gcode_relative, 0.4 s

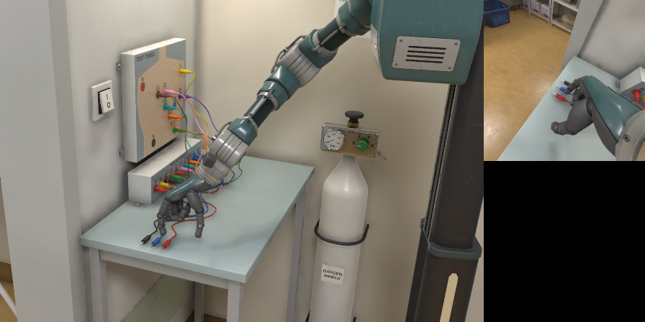R 488 -46 38, -6 35 -94, 99 -6 -8, 47, tips 15 4 124, 15 89 124, 6 43 75, -10 40 66, -21 39 60. Base. Camera 222 1074 656, 11 -93 -36, -99 -13 4

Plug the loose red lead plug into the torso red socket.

G91 G1 X0.3 Y-0.2 Z-12.0 A0.0 B0.0 C0.0 S47.0
